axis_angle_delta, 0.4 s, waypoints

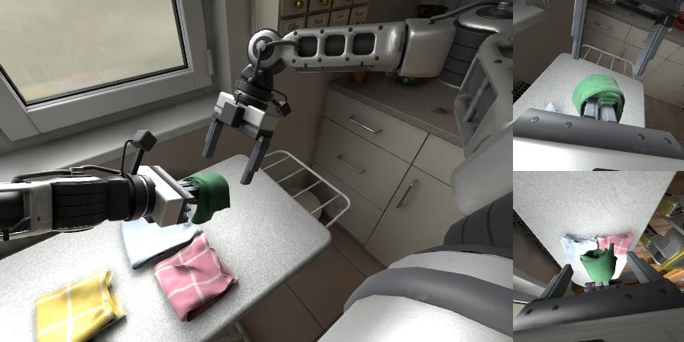R 421 -218 1042, -8 52 -85, -98 -17 -2, 98. L 419 -167 1008, 11 -84 -53, -99 -15 3, 4. Base. Head -37 43. Camera 106 -50 1353, 58 -44 -68, -60 -80 0

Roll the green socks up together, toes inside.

right position: -0.4 1.7 -0.9
left position: 0.0 0.0 0.0; rotation: 0.03 -0.83 -0.56 0.1; gripper: 0.0
base: 0.0 0.0 0.0
